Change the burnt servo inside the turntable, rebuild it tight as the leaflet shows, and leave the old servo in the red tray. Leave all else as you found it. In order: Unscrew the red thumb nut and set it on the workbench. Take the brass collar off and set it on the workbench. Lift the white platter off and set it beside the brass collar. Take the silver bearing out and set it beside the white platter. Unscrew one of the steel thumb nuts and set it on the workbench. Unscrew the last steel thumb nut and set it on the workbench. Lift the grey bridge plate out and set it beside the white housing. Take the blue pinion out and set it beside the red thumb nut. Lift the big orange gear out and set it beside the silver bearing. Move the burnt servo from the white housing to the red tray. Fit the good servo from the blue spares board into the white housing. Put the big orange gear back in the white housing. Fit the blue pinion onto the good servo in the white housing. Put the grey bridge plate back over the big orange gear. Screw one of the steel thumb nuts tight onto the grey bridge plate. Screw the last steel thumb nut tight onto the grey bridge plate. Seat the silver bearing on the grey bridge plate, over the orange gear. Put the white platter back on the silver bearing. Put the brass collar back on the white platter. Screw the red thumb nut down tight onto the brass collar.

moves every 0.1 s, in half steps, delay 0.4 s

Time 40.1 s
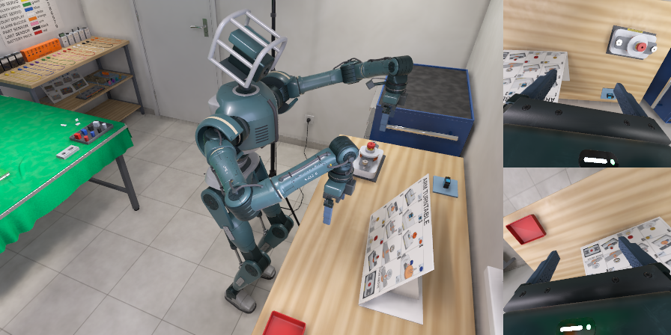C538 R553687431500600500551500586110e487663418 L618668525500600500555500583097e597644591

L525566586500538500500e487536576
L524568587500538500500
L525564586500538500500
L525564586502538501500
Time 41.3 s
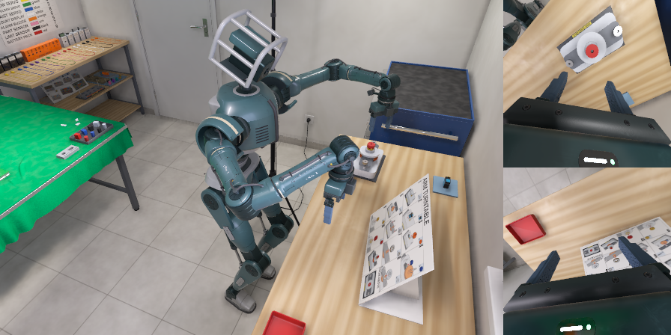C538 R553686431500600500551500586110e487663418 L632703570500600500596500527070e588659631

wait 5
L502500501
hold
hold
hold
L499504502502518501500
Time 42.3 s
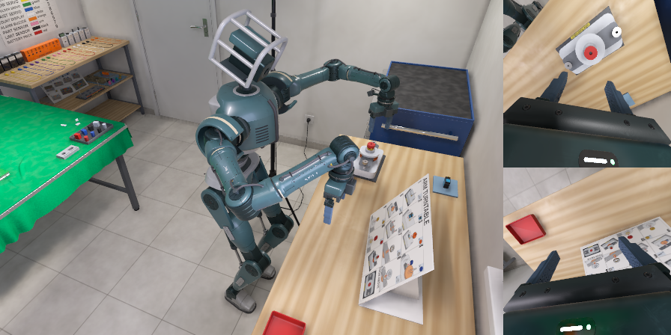C538 R553687431500600500551500586110e487663418 L632705571500600500596500527070e587659632

L498508504502540501500
L499516506500566500500
L499522511499590502500e492500512
L498528513499604502500
L497528510499606502500
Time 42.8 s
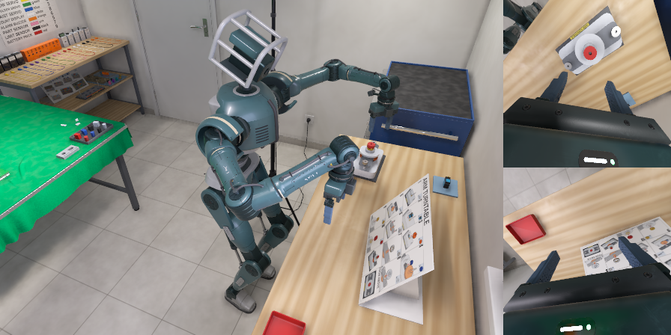C538 R553687431500600500551500586110e487663418 L632705572500600500598500522070e587659631

L497530512500606500500
L497528510500608500500
L498530513499610502500
L498530513499608502500e491504509
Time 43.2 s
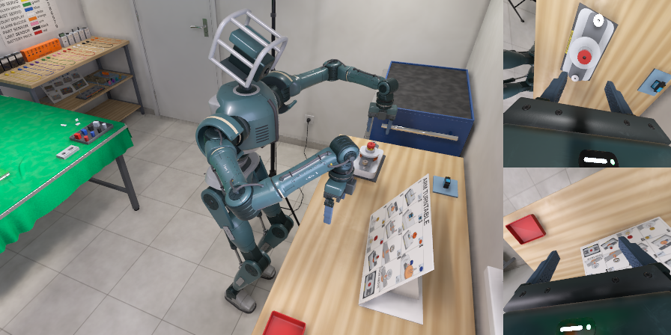C538 R553687431500600500551500586110e487663418 L632710574500600500587500451070e586661634

L499528511500606500500e495502511
L497528510500606500500e496506509
L497526510499592502500e497506507
L498520508499572502500e495502506
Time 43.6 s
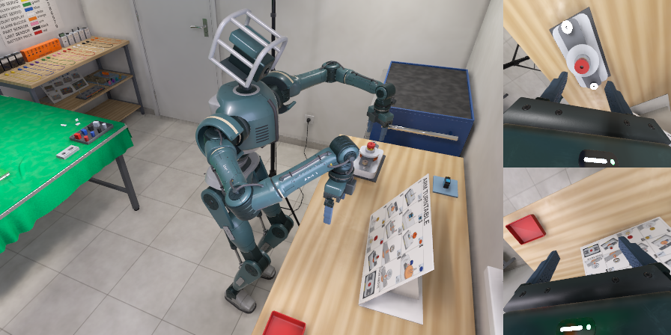C538 R553687431500600500551500586110e487663418 L631717576500600500525500403070e584663636

L500518504500542500500
L499520502500516500500
L500514500500504500500
hold
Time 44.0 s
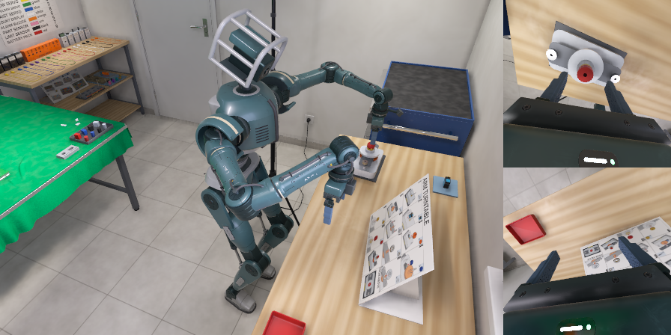C538 R553687431500600500551500586110e487663418 L631723578500600500454500411070e584664637

hold
hold
hold
L500518500500500500479
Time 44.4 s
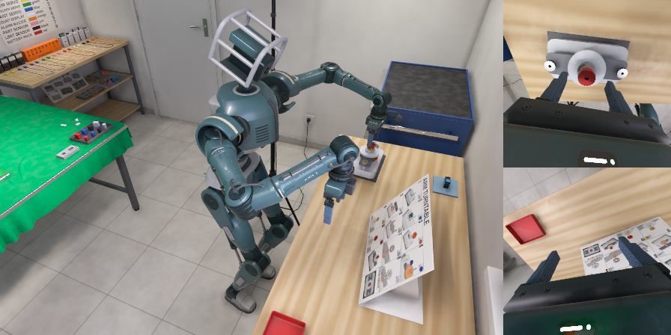C538 R553687431500600500551500586110e487663418 L631726579500600500442500418070e584664637

L500534500
L500534500
L500524500
L500512500
hold
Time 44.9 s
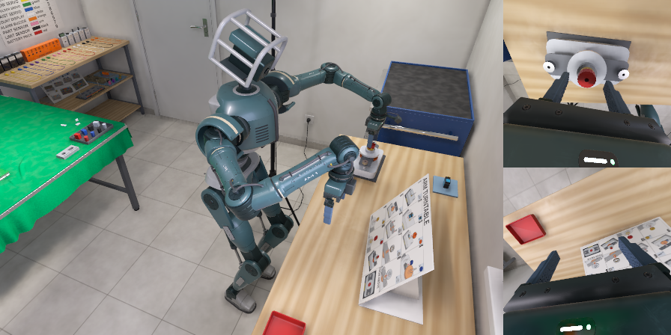C538 R553687431500600500551500586110e487663418 L631730579500600500442500418056e584665637

hold
L499500502500500500475
hold
L500500500
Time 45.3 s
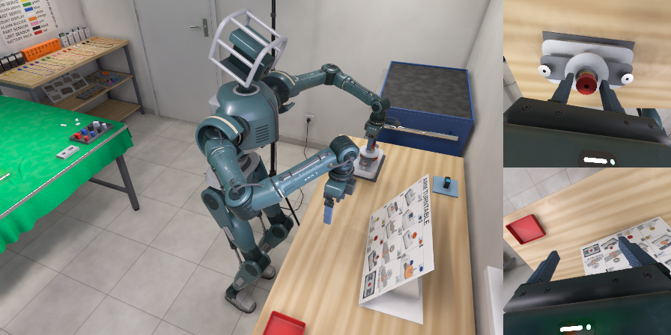C538 R553687431500600500551500586110e487663418 L631733579500600500442500418049e584666636

hold
hold
hold
hold
hold
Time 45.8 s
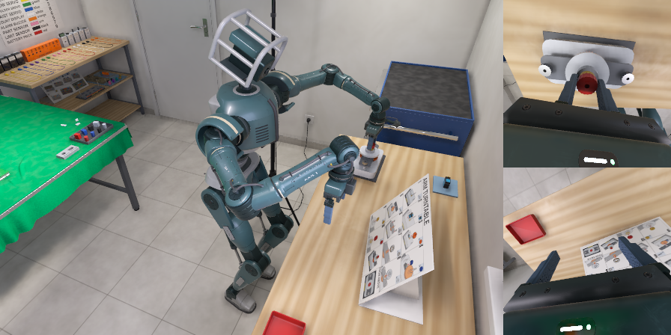C538 R553687431500600500551500586110e487663418 L631733579500600500442500418034e584666637

L501500498498490499500
L501500498498472499500
L501500498500436500500
L501500498501402498500
L501500498501388498500
L501500498501384498500e499496502
L501500498501386498500
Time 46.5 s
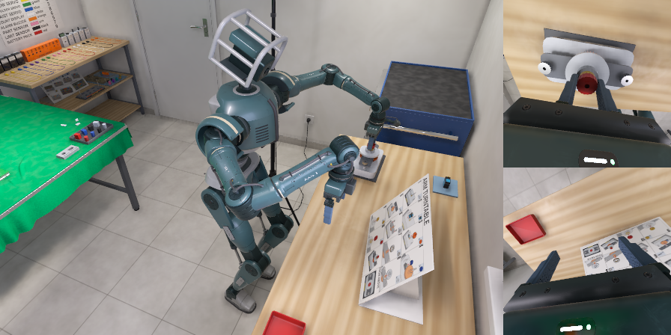C538 R553687431500600500551500586110e487663418 L631733579500600500450500413034e584666637

L501500498501384498500
L501500498501384498500
L501500498501384498500e504496497
L501500498501384498500
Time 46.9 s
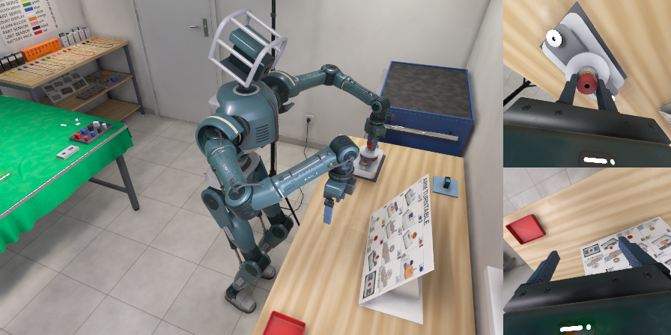C538 R553686431500600500551500586110e487663418 L631733579499600500526500403034e584666637

L501500498501386498500
L501500498501384498500
L501500498501386498500
L501500498501384498500e500498500
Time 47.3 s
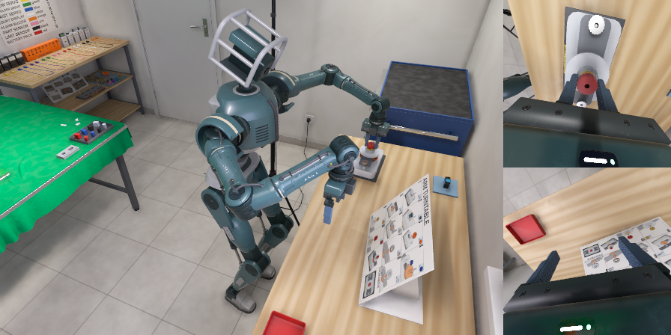C538 R553687431500600500551500586110e487663418 L630733579500600500594500467034e584666637

L501500498501384498500
L501500498502386496500
L501500498504384497500
L501500498503386499500e504494497
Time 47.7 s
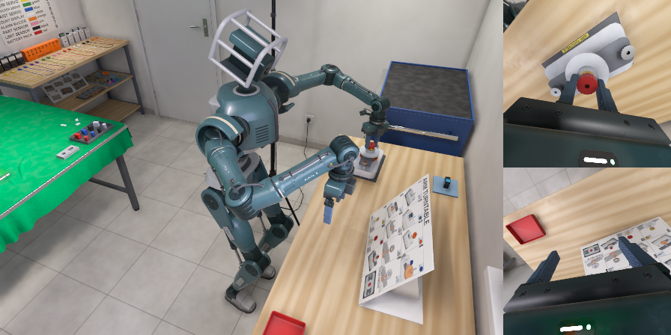C538 R553686431500600500551500586110e487663418 L630733579499600500591501541034e584667637

L501500498503384499500
L501500498503384499500
L501500498503384499500
L501500498503384499500
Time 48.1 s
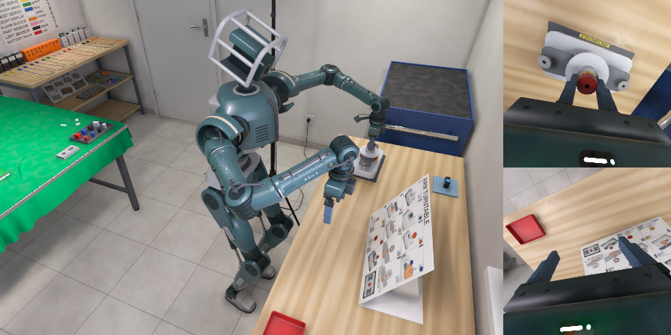C538 R553687431500600500551500586110e487663418 L630733579500600499518501598034e583666637

L501500498503386499500
L501500498503386499500e504496495
L501500498500384500500
L501500498500384500500
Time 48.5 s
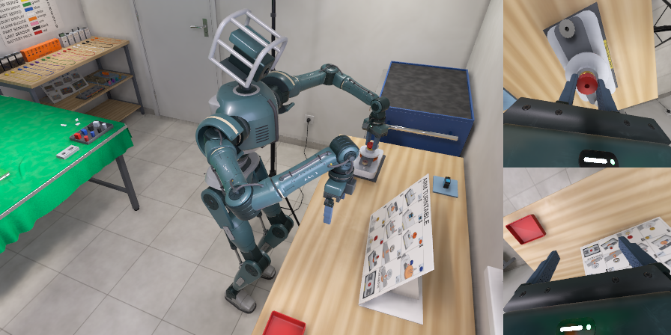C538 R553686431500600500551500586110e487663418 L630733579500600499436501577034e583667637

L501500498501392498500
L501500498501432498500
hold
hold
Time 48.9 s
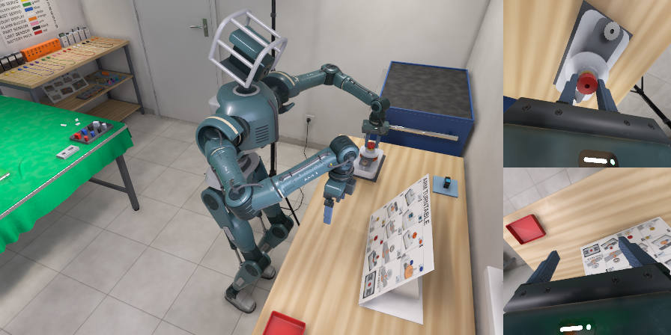C538 R553687431500600500551500586110e487663418 L630733579500600500400500502034e584667637

hold
L501500498501512498515
L501500498500528500509
L500500500500564500500
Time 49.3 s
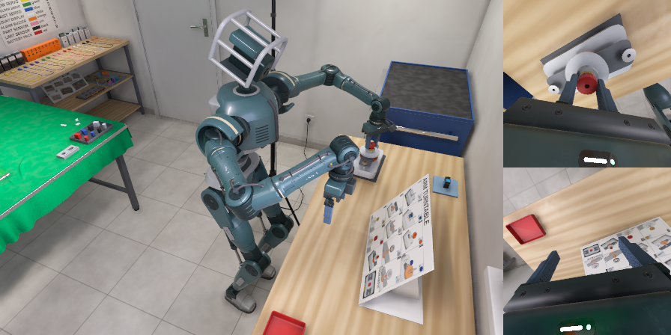C538 R553686431500600500551500586110e487663418 L630733579500600500408500462034e584667637

L499500502500598500500e499494502
L499500502500614500500
L500500500500616500500
L500502500500616500500
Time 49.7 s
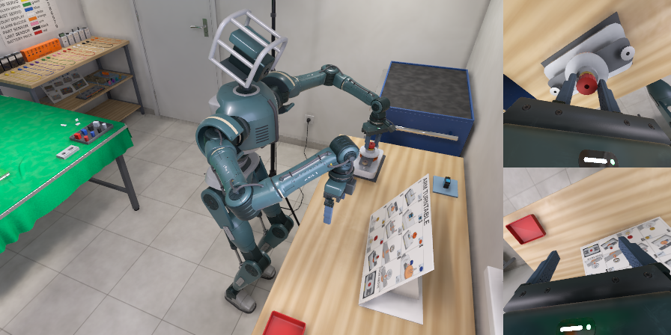C538 R553687431500600500551500586110e487663418 L631733578499600500403499477043e584667637

L500500500499616502500
L500500500499616502500e504494497
L500500500499616502500
L502498501500616500500
